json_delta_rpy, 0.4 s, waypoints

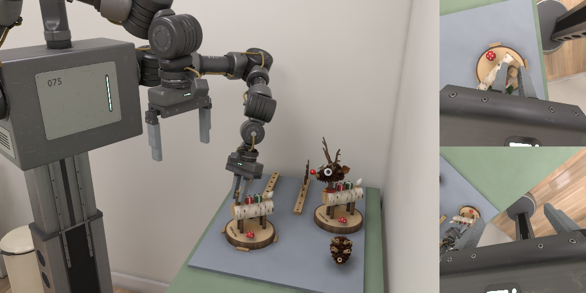R 527 4 1352, 0 0 -100, 0 -100 0, 110. L 334 369 1014, 1 -31 -95, -100 -3 0, 20. Base. Camera 1122 -469 1662, -66 64 -38, 70 71 -2

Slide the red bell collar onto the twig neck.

{"right": {"position": {"x": 0.6, "y": -0.1, "z": -0.4}}, "left": {"position": {"x": 0.2, "y": 0.3, "z": 2.4}, "rotation": {"roll": 0.3, "pitch": 0.2, "yaw": 0.1}, "grip": 0.36}, "base": {"forward": -0.3, "left": 0.0, "turn_left": 0.0}}
